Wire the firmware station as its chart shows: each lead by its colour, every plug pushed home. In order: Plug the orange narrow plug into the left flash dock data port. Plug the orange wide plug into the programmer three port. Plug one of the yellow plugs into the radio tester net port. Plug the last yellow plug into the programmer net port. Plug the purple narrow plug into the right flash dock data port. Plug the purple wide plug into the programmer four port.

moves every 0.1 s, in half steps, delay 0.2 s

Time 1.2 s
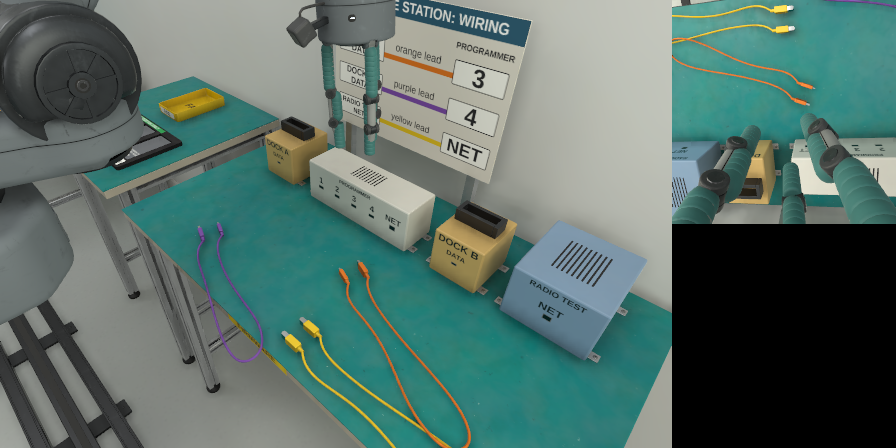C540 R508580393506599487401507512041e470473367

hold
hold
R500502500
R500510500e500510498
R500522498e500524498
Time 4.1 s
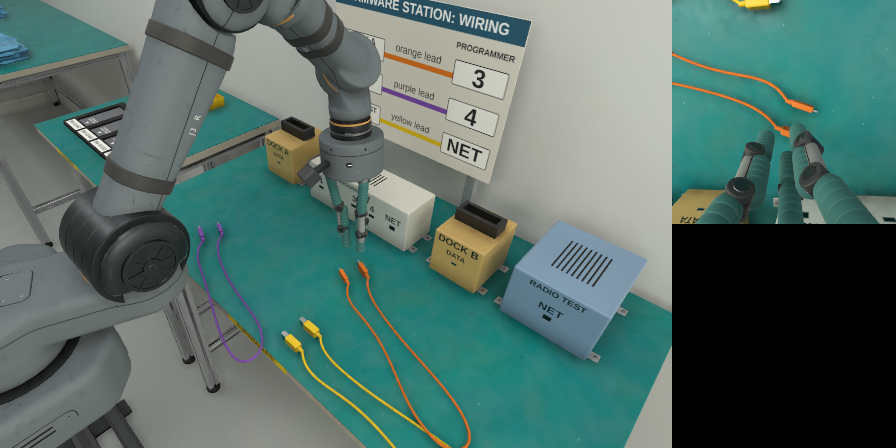C540 R508630393505599487401507511019e470522368

hold
hold
R500502500
R500504498500500502500
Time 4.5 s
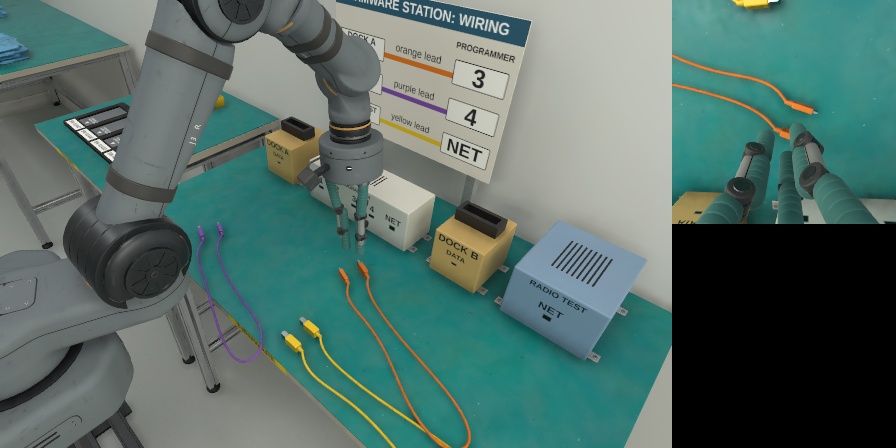C540 R508631393505599487401507511019e470524368

R499518494496500509500
R498532491492500521500
R498538491489500526500
R498536491488500528500
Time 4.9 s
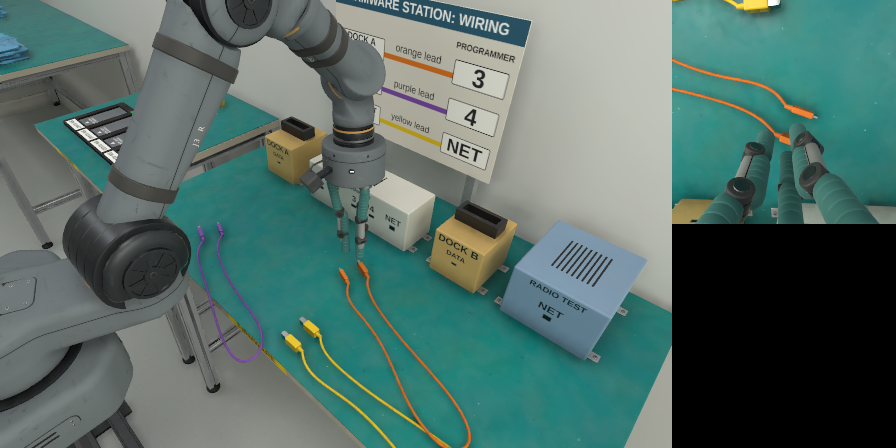C540 R507633392500599485401502511019e472525369

R495538493488498528500
R497540493489498524500
R499542496493500515500
R498538498
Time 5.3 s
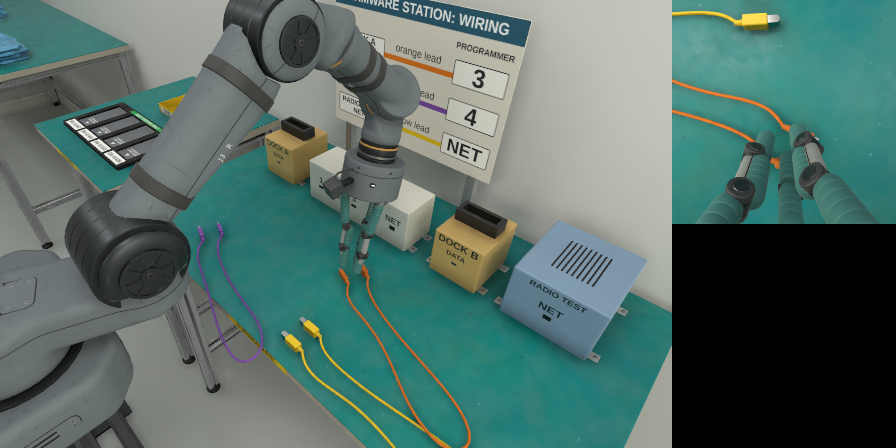C540 R507641391480595476402482511019e483537375

R498524498
R498512500
R496504499
R491504496500500498500
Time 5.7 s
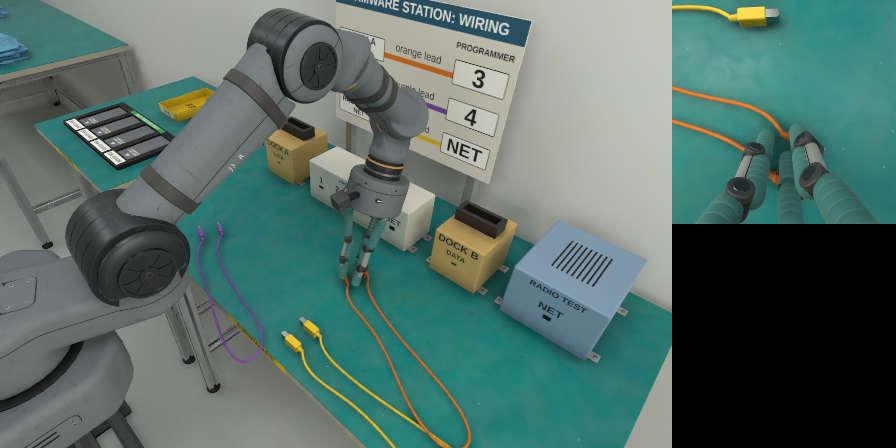C540 R506647390476593474403478511019e488544378

R487506495501500494500
R487508495504500489500
R492508498508500481500
R492506498511500474500
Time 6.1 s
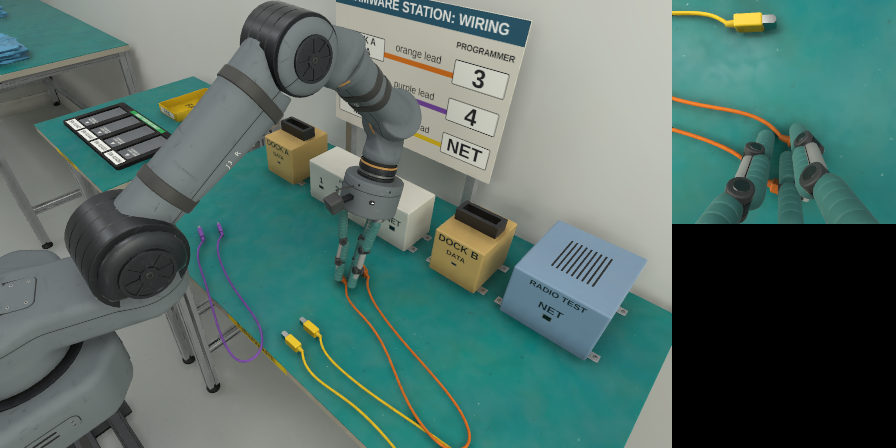C540 R504648389478594475403480511019e486542378

R489506496515500466500
R485504495515500464491
R487502495511500478491
R494500499504500493491
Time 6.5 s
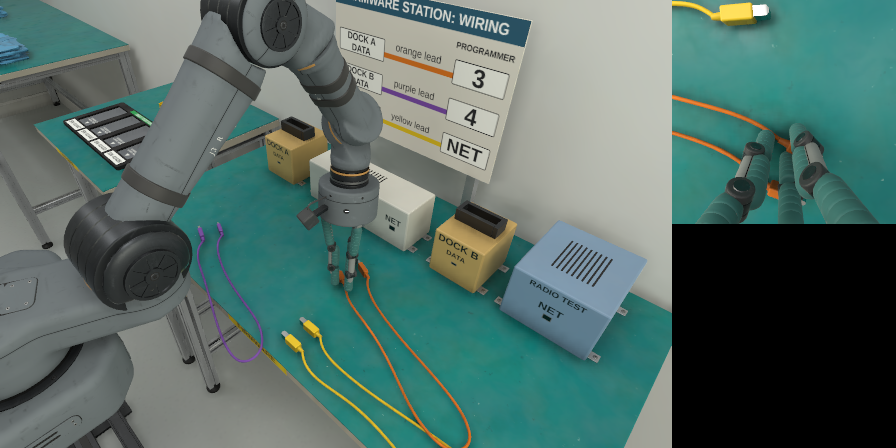C540 R502649388503599486401504510018e475530373

hold
R500502500500500502500
hold
R500498500
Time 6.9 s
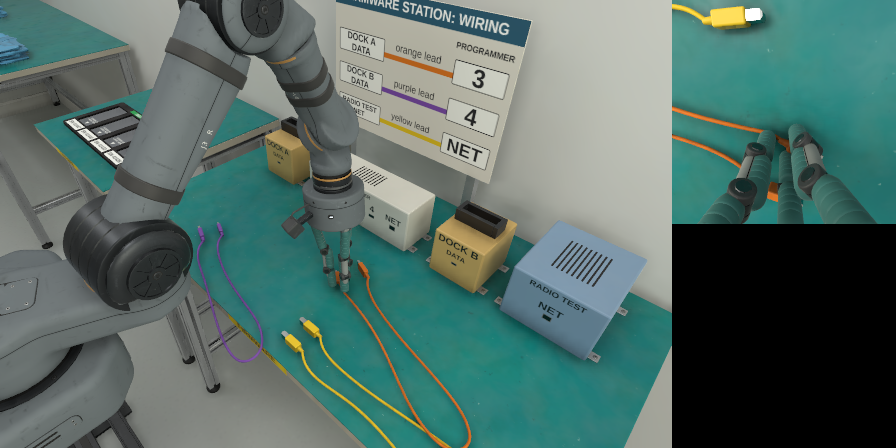C540 R501649388506599487401507510016e473528372

R500486500
R500472500
R500452500
R500440500
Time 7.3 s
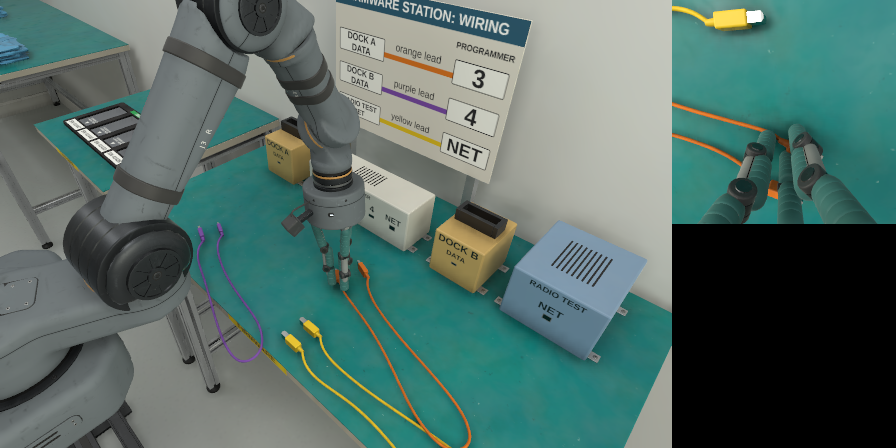C540 R501647388506599488401507510016e472527370

R500458500
hold
hold
hold
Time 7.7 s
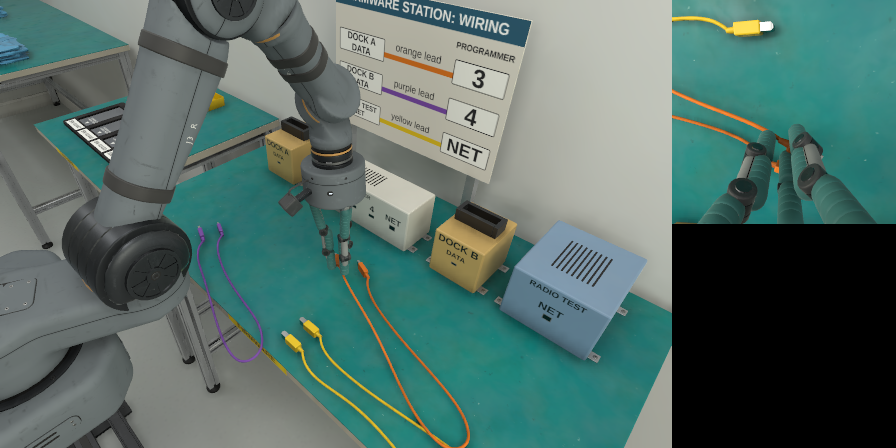C540 R501638388506599488401507511016e469523366

R497498504
R483486523500506500500
R465476550502514500500
R444472574502526498500
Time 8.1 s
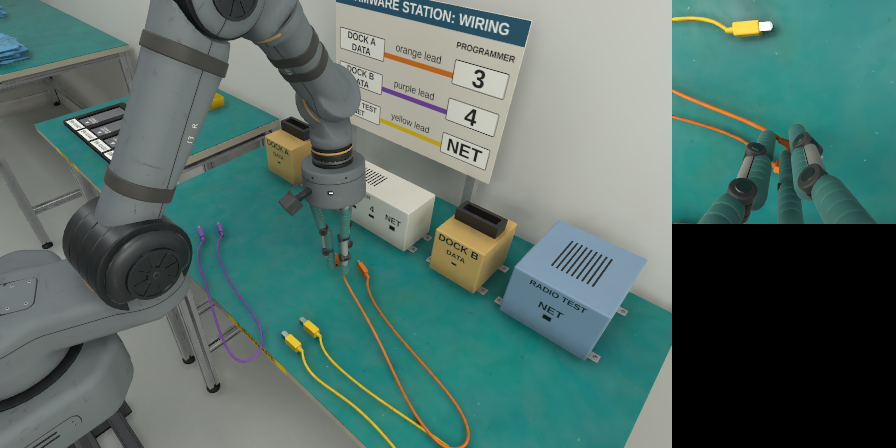C540 R500638388505599487401507511016e469523367

R428476592504534499500
R419482598504542499500
R415488599506550501500
R413494599506554501500
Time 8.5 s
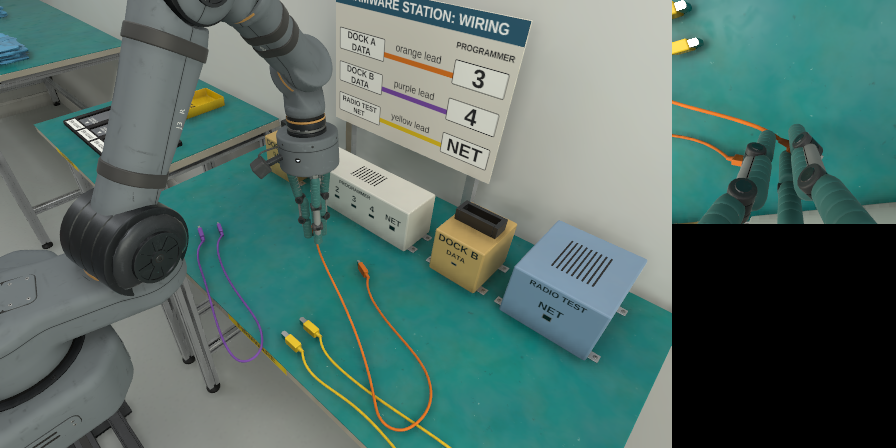C540 R485632408504599489407508536016e458522377

R412496600506554501500
R412500600506554501500
R412502600506554501500
R415504599506550501500
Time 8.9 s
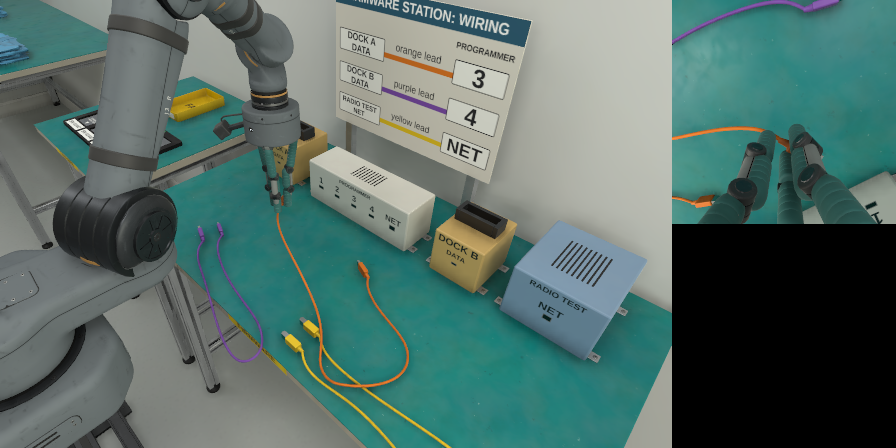C540 R469631426500600491425506566016e451524386

R418504602505544503500
R429510606504536503500
R448518606502528500500
R488530589502516500500
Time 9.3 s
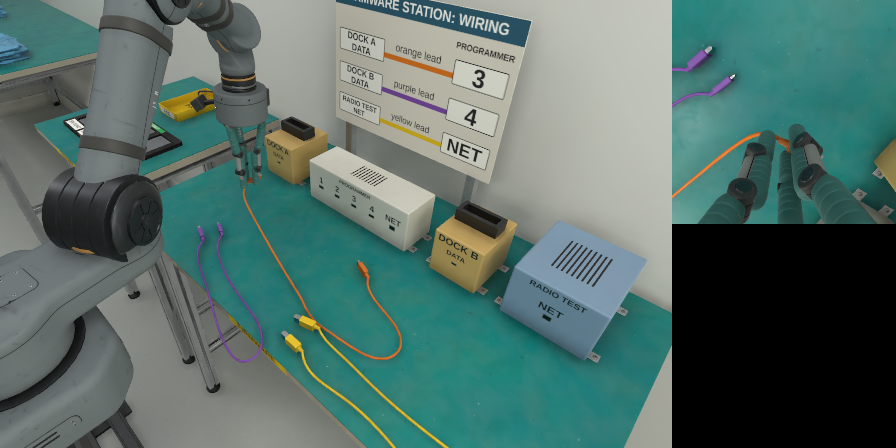C540 R450632448496600493453504588016e442529400

R527534569
R545526548
R538514534
R521506519
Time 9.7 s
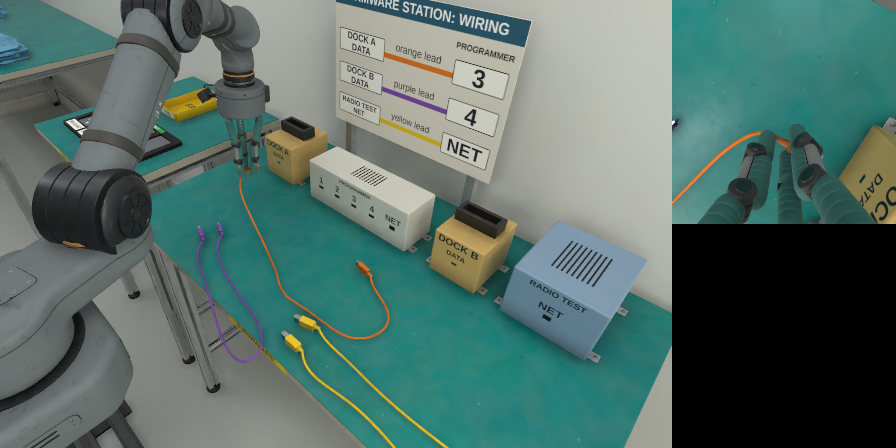C540 R449638465494600493462504593016e439543415

hold
hold
hold
hold
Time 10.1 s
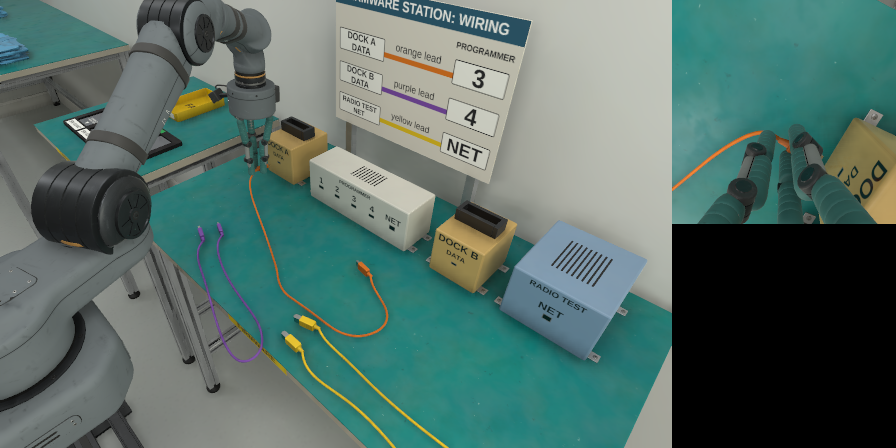C540 R452639469495600495462503592016e442548418

R516502509500500498500
R529502518502502498500
R527502518
R518502514
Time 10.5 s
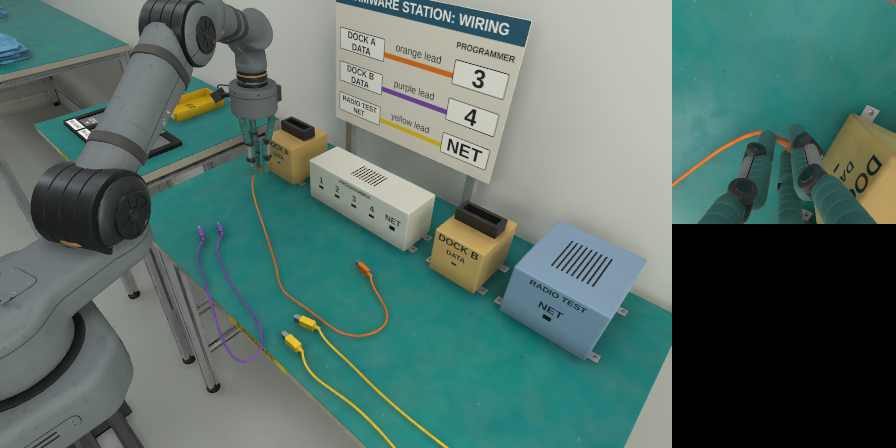C540 R455639470495600495462503592016e442549419

R509504508500500498500
R505506503
R506506501
R506506499
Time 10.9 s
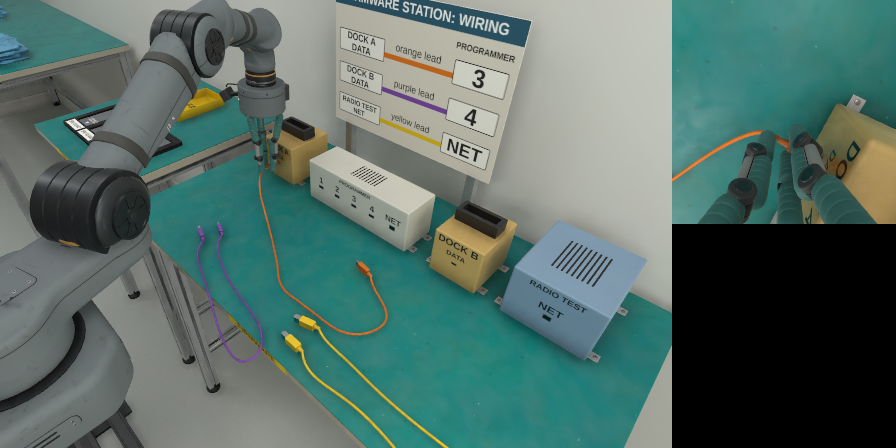C540 R458640472496600495463503593016e444554421

R506504501
R505498505
R509498508
R514498513
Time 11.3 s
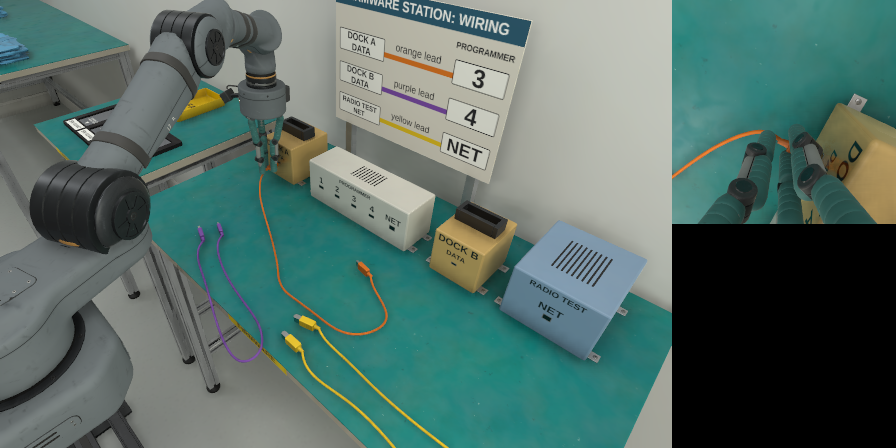C540 R458640472495600495463503593016e444554421

R521498519
R526498524
R526500524
hold
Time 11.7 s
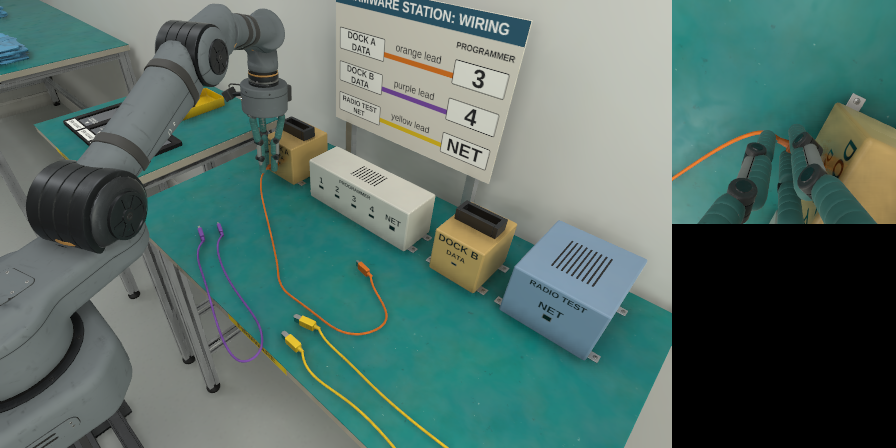C540 R459640473494600494463503593016e445558422

hold
hold
R511498508
R502498500
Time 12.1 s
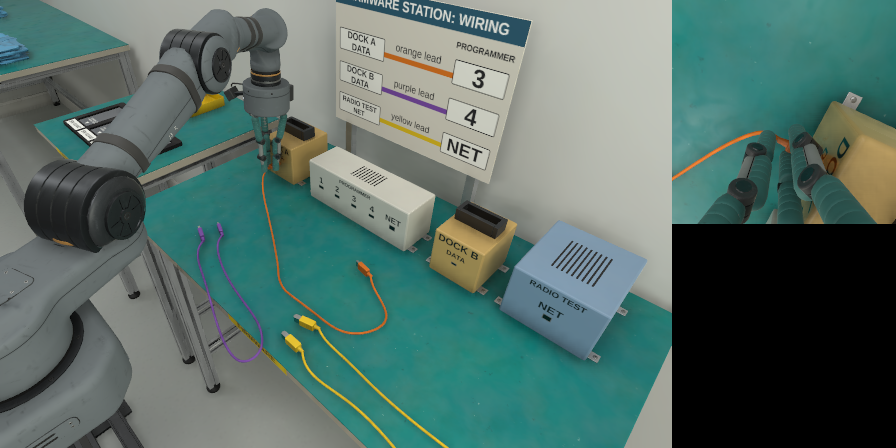C540 R459640474494600493463504593016e445562424

R499498496
R497498495
R495498495
hold
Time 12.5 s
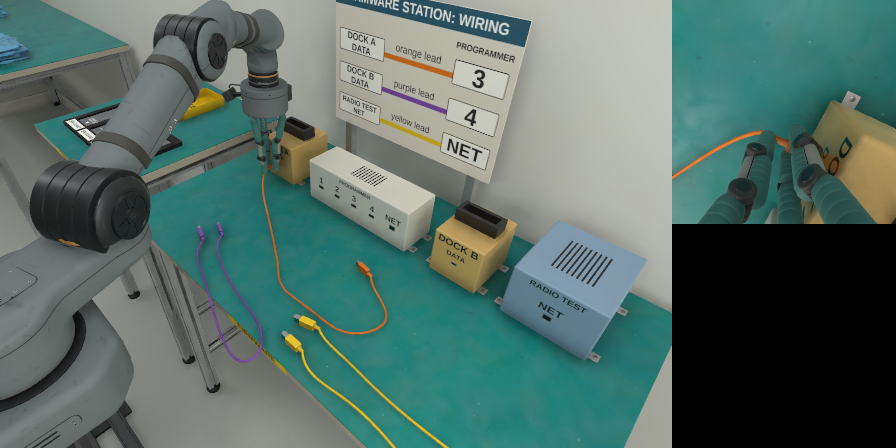C540 R459640473496600496463502593016e445555421

hold
R495500495498500502510
hold
R498500498500500500500
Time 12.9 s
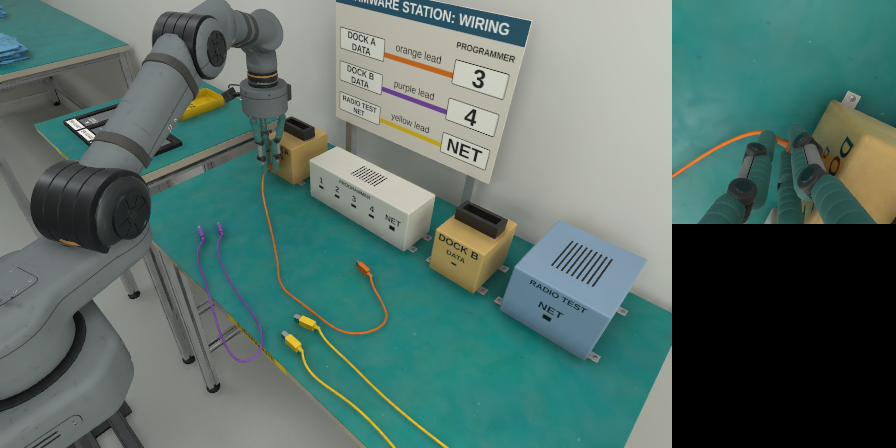C540 R459640473496600496463502593017e445554421

R500500500
R500498500
R498490498
R495480495
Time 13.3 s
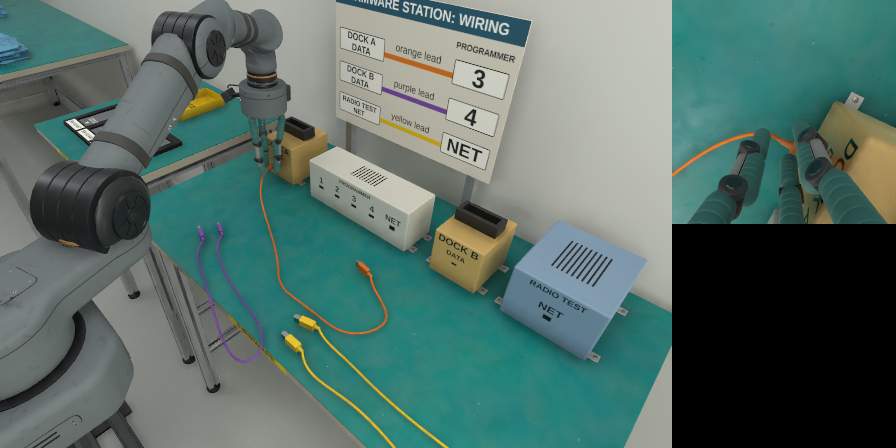C540 R459640473496600496463502593026e444554421

R491468492
R495460487500500500497
R514462462
R538470434498498500500
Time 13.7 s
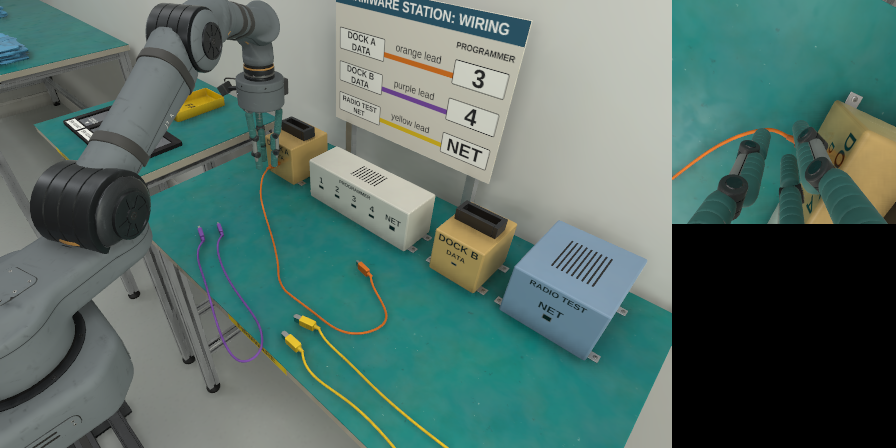C540 R457635472496600496463502593026e444551419

R563480411498484500500
R578488399498468500500
R583496394498454500500
R585498395496444499500
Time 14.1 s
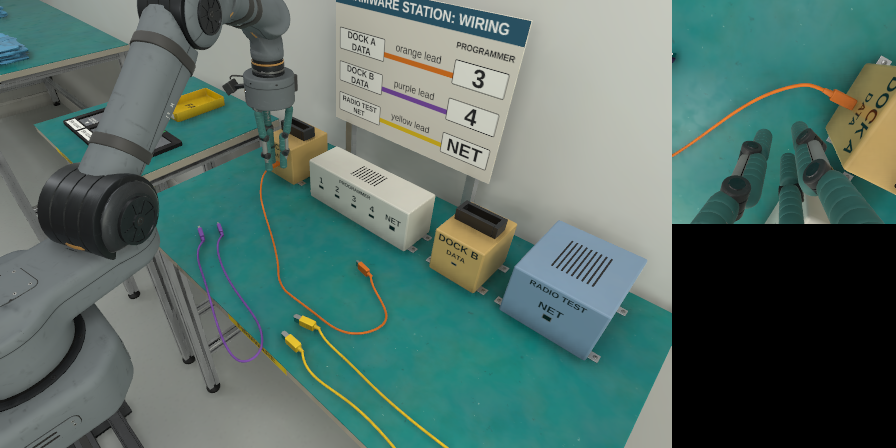C540 R467629457497600496455503589023e448539409

R584500397494436499500
R586502397492432498500
R586502397492430498500
R586502397492432498500
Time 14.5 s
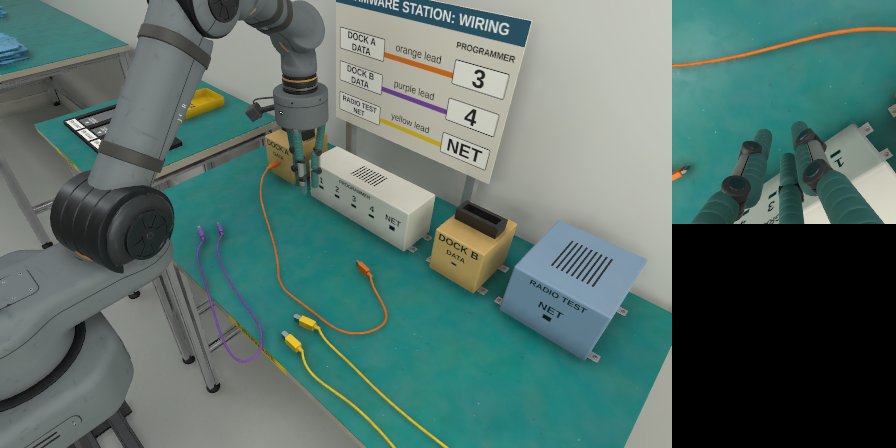C540 R486629434501600494422504562023e457531394

R586504397492436500500
R583504403492440500500
R575504413492452498500
R559504428494464499500
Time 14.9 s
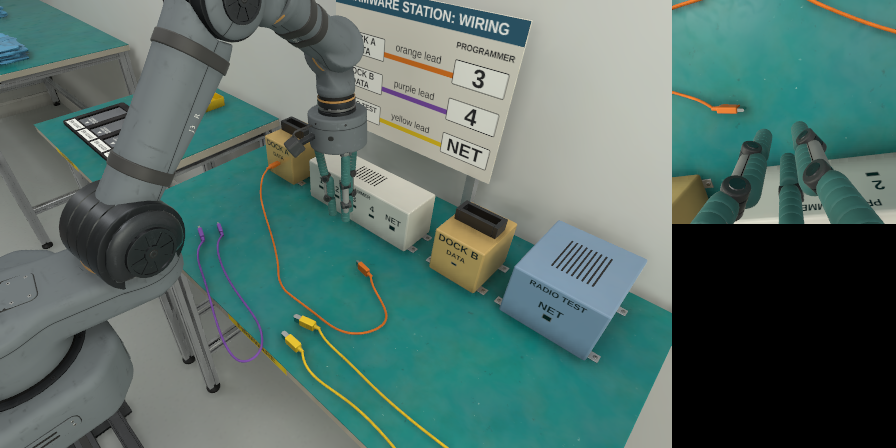C540 R505630412505599491402507518023e467528381

R546502446496476499500
R534502462496486499500
R519500479498494500500
hold
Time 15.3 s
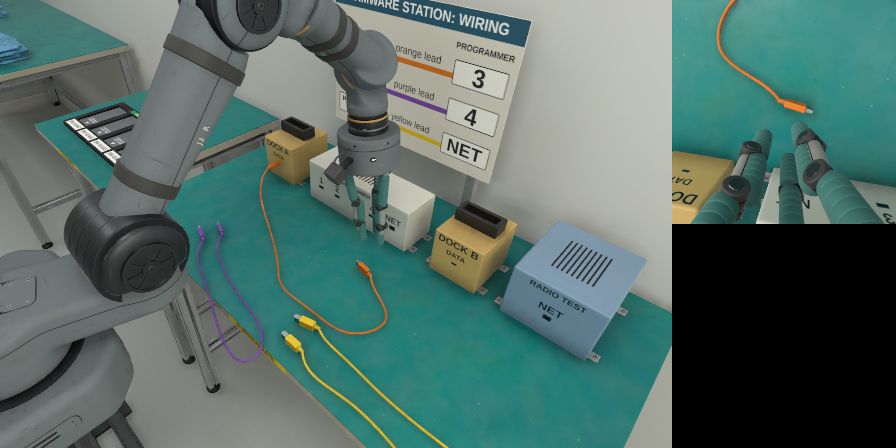C540 R517630398508599489400507493023e473527372

hold
hold
R498518498492500511500
R497534495483500521500
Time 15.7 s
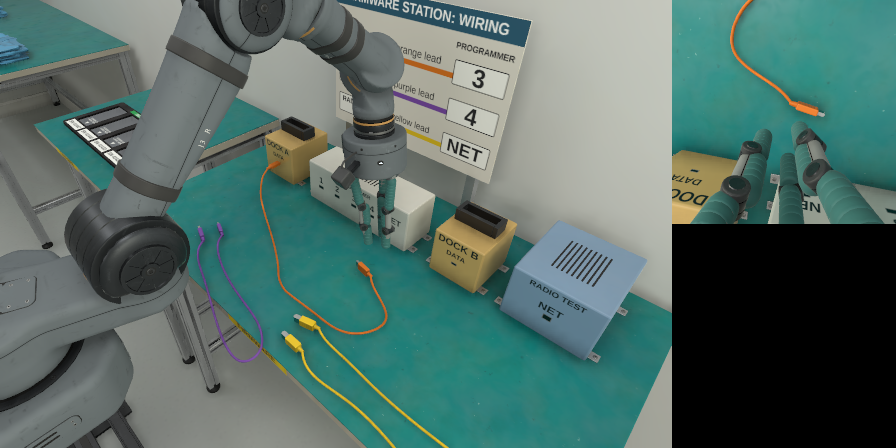C540 R518630397508599489401507491023e475527371

R498538498480500527500
R496534497482500527500
R495534495483500525500
R495538495483498523500
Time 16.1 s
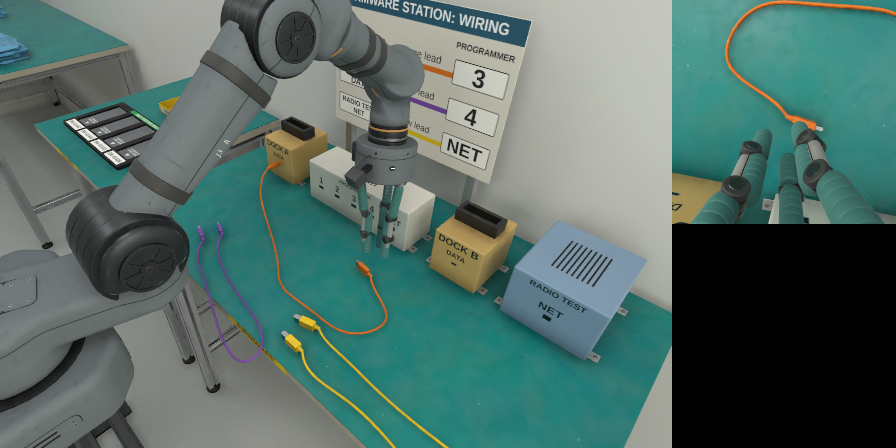C540 R518636396493597478401491491023e482536377

R498540500489500516500
R500540500
R498526500
R498512500
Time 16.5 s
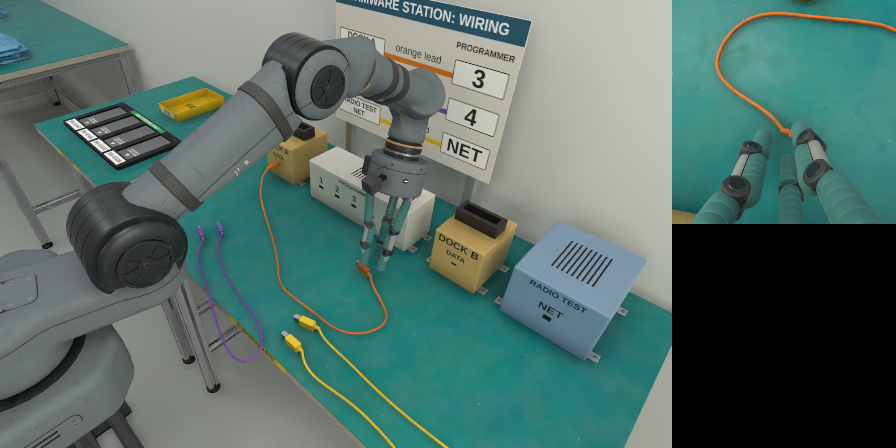C540 R517644396479592468403475493023e490552384

R495504497
R487506491
R486508489502498498500
R487510491506498493500
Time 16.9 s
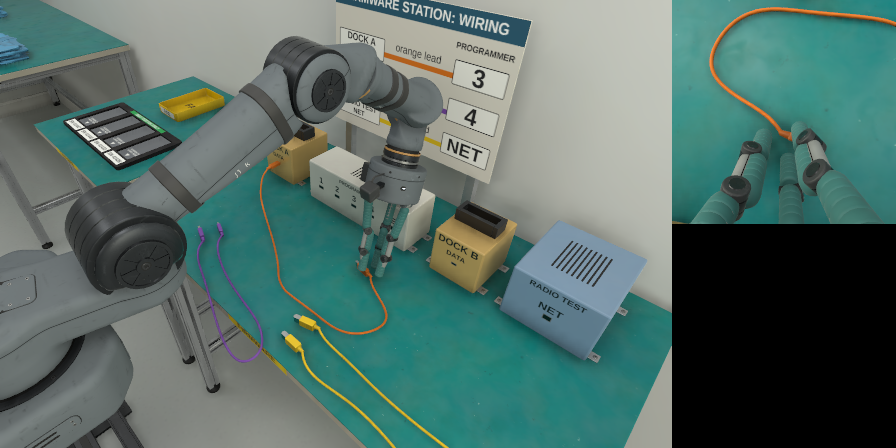C540 R515647394479593468403476493024e490553384

R491508494512500482500
R491506494518500473500
R487506491523500466500
R484506491526500464490
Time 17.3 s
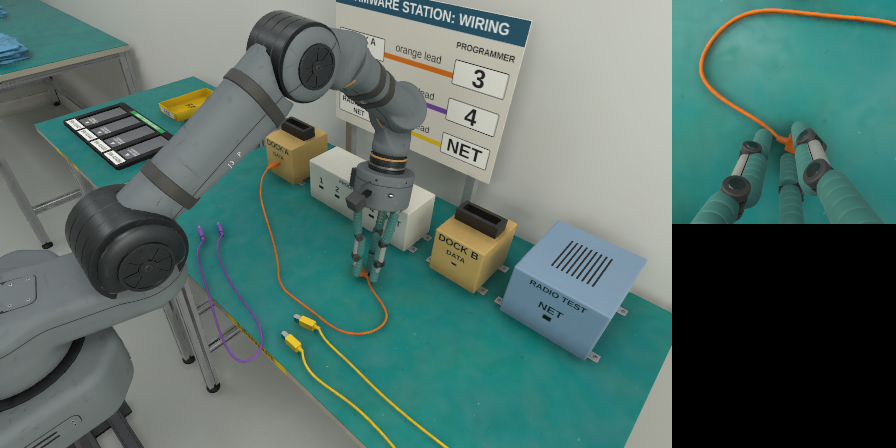C540 R513648393488596474401485491024e487546381

R487502493519500477477e469456463
hold
hold
hold
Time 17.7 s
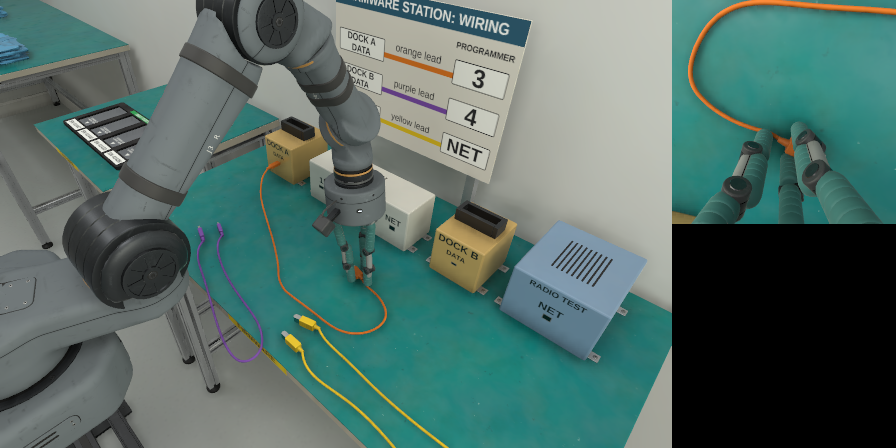C540 R511649391509599489401508490022e478531373

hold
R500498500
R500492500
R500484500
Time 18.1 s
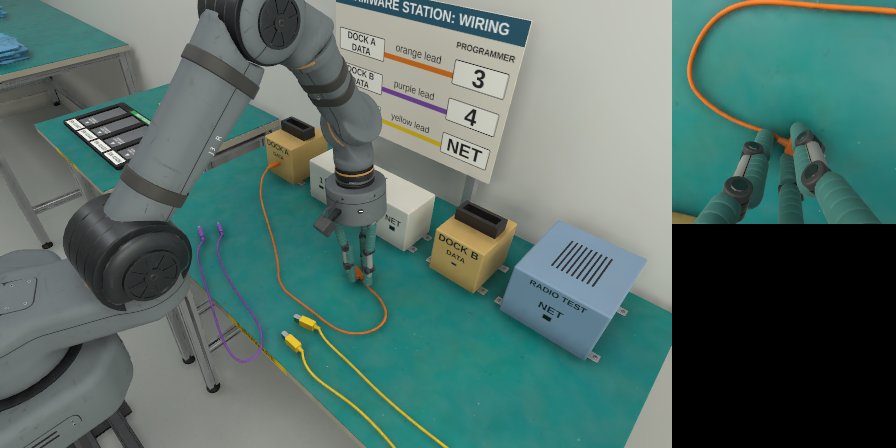C540 R511649391508599489401507490021e478531373

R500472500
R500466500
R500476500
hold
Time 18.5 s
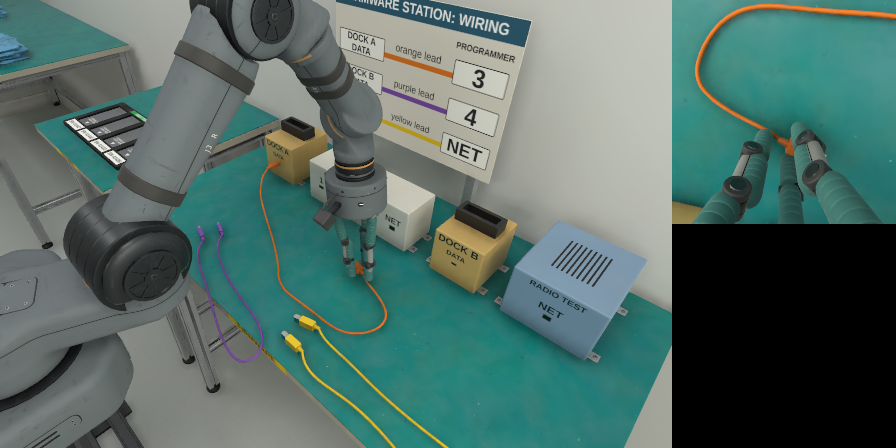C540 R511645391508599489401507490022e476529371

hold
hold
R488480518502524498500
R476462538506550499500
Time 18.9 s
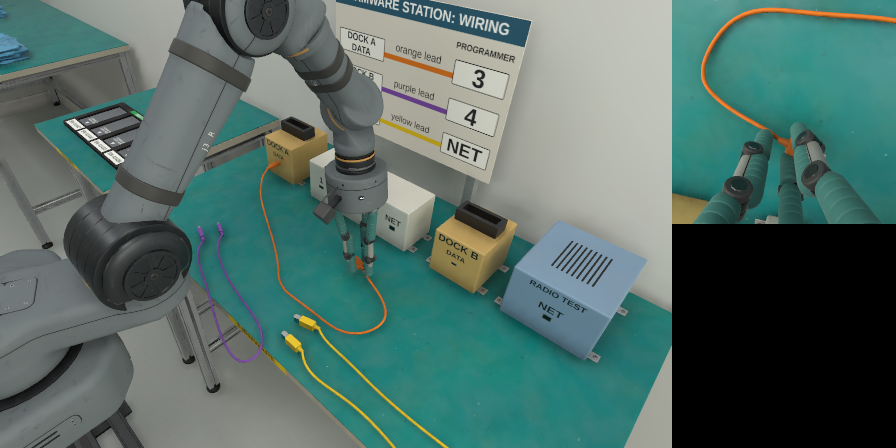C540 R511643391508599489401507490021e475528370

R467464550506566499500
R463478552506572501500
R463490552508576502500
R461496549506578501500
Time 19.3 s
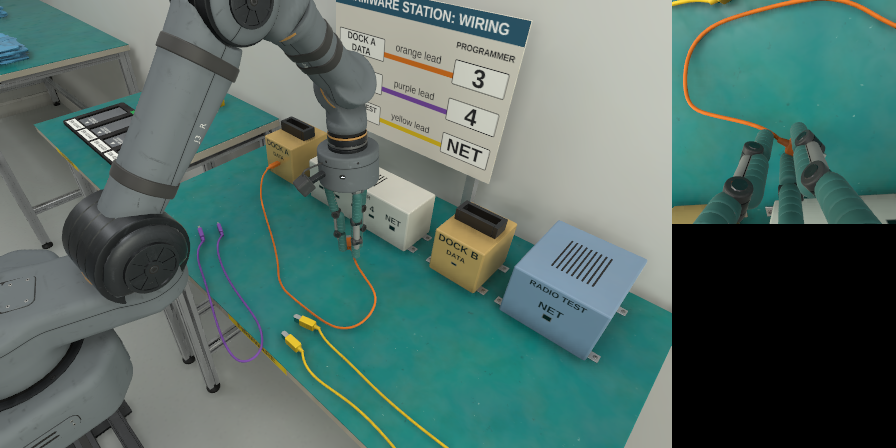C540 R504636401504599490406507535021e470526374

R461498549506578501500
R463502554504576501500
R471510561504568503500
R483518564502556502500
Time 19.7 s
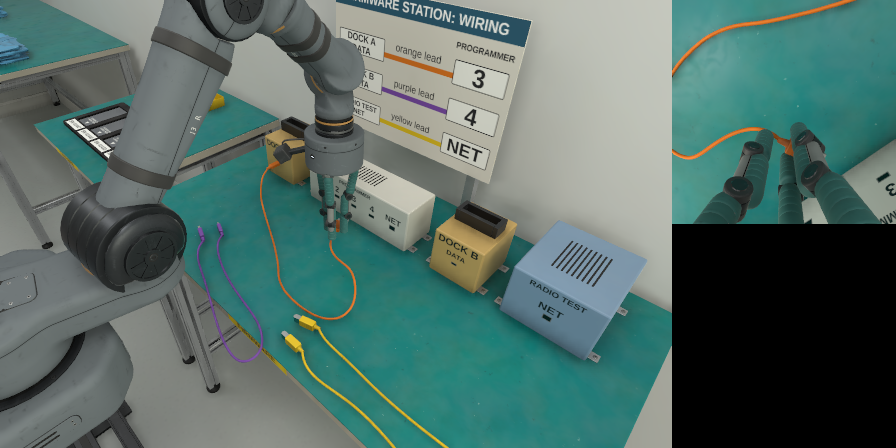C540 R497635410499600493435504576021e468527378

R506518552502532502500
R521512537502512500500
R519504516
hold
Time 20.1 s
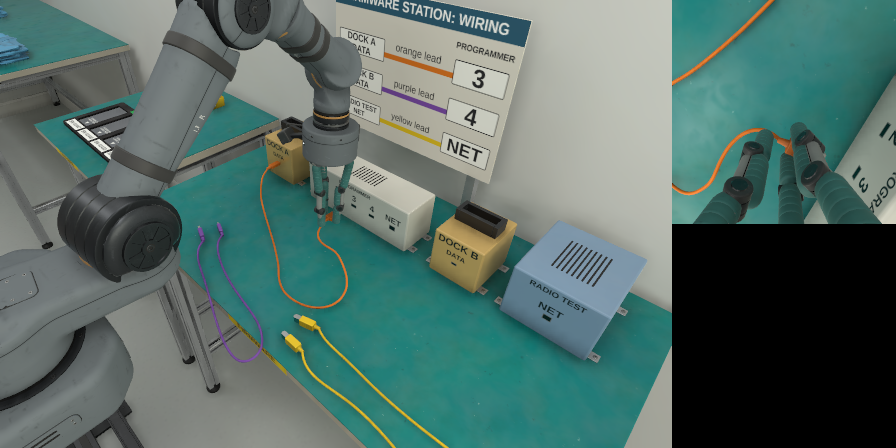C540 R495638422494600494464504593021e468532387

hold
R500500500
R503500505
R513500515
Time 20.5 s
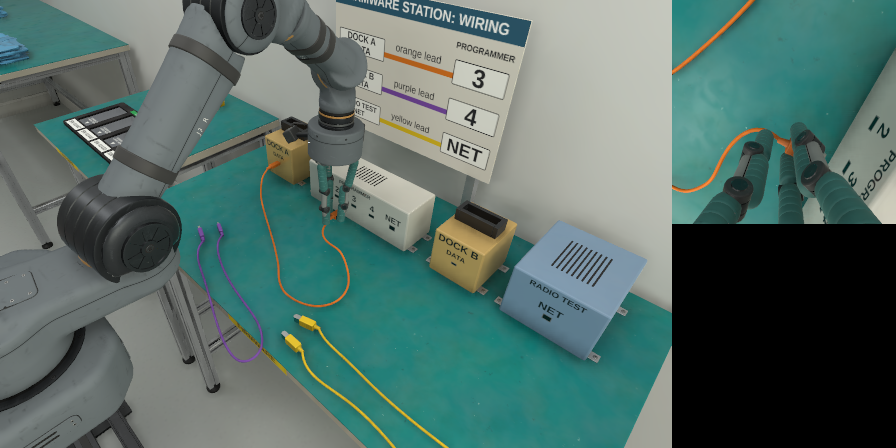C540 R497639423495600495465503593021e470534388

R522502523
R522502523
R515502515
R509502508
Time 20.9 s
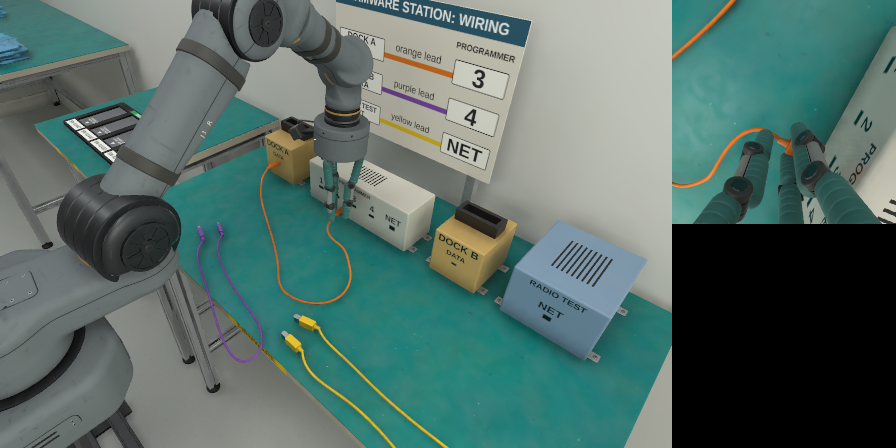C540 R500639427495600495464503593021e471536390

R504506501500500498500
R504508499
R504506501
R504502503
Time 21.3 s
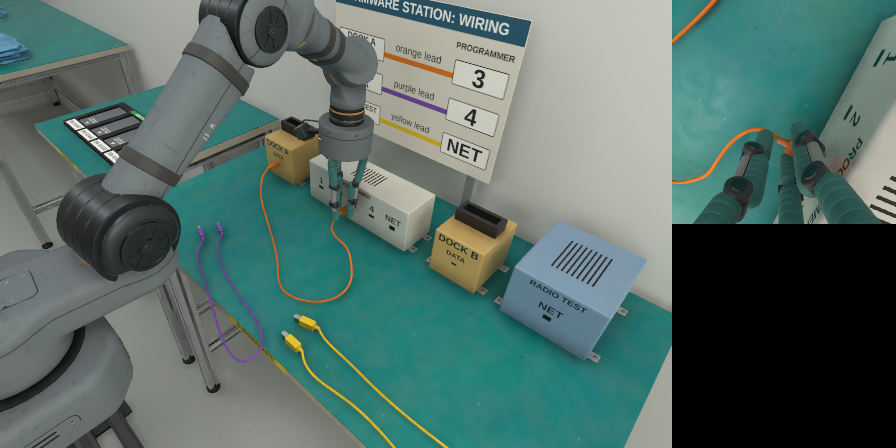C540 R502640428495600495464503593021e472539392

R505498505
R508498510
R515500515
R520500520
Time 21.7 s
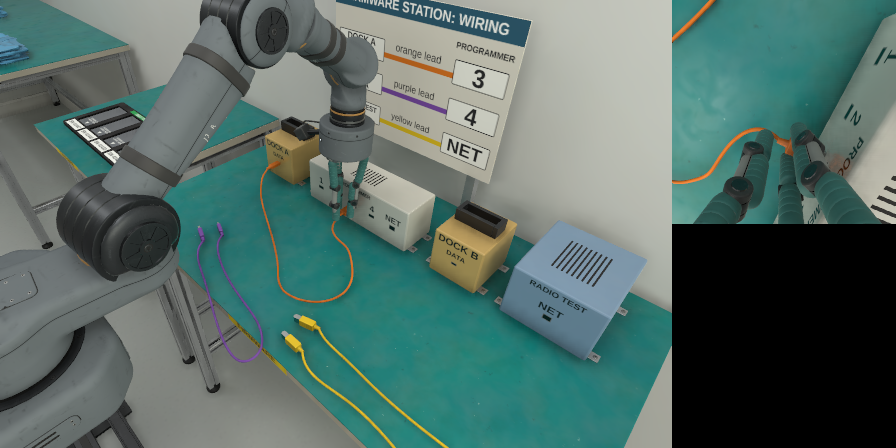C540 R502640428495600494465504593021e473539392

R523500525
R520500522
R518498520
hold
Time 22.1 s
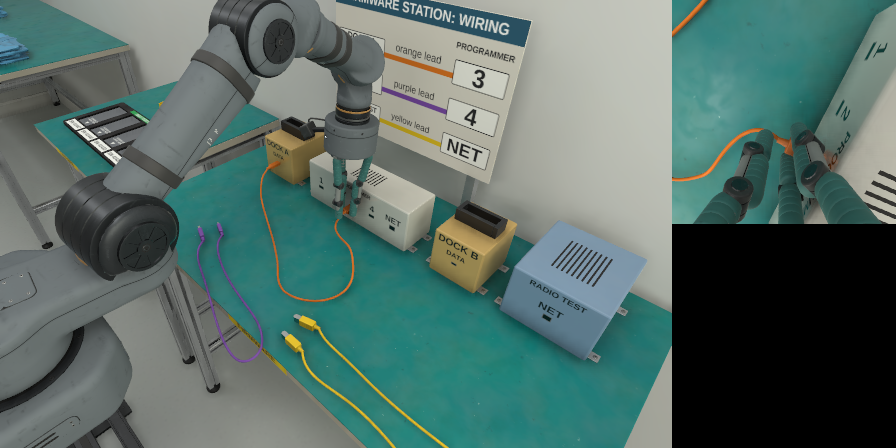C540 R503640430493599493465504594021e474543394

R517498518
R510498510
R502498502
R496498499
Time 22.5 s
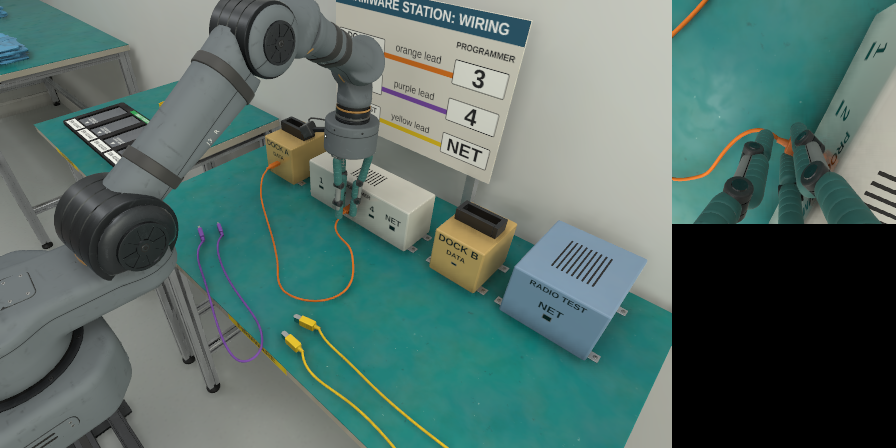C540 R503640429493600493465504594020e474542394

R495498497
hold
hold
R495498497500500502511
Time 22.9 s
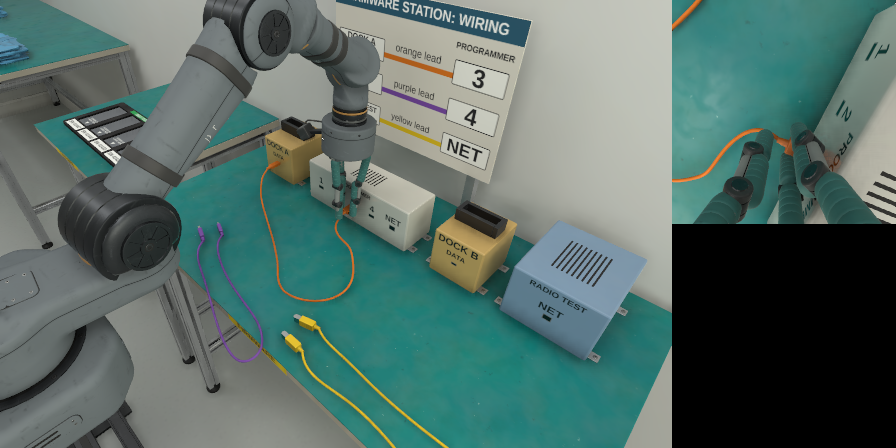C540 R503640429496600495465503593021e473540392

hold
hold
hold
R500500500
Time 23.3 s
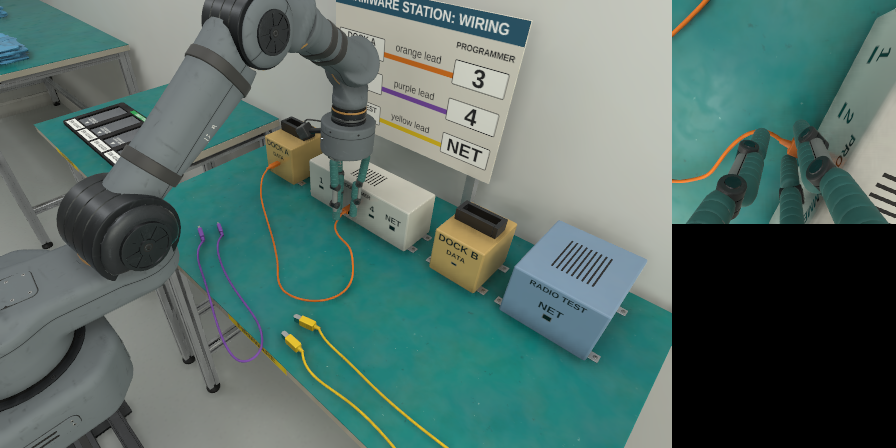C540 R503640429495600495465503593032e473540392

R498490498
R495480495
R491468492
R489458483500498500491
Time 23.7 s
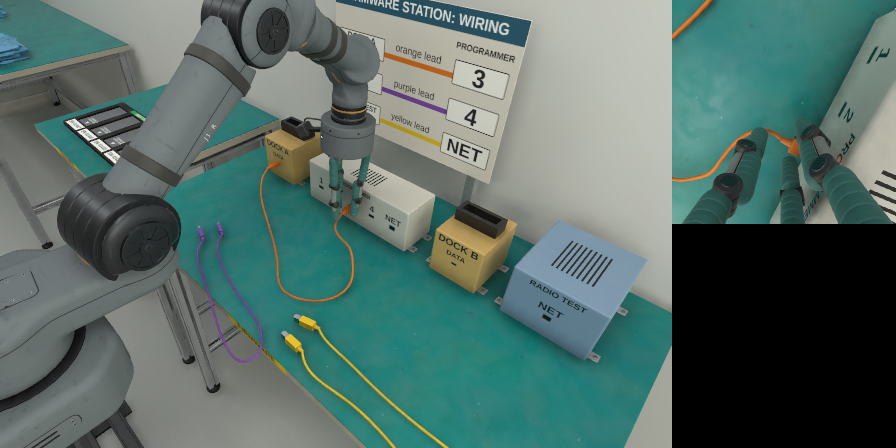C540 R502638429495600495465503593032e473539392

R484460456500496500500
R477470424500490500500
R474480395498466498500
R473490380498442498500
